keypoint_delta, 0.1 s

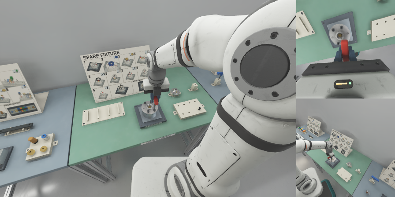R 35 473 398, 0 100 -1, 99 0 12, 17. Camera 1489, 0 76 65, 100 0 0

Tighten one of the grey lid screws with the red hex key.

R501500500518500514482500490
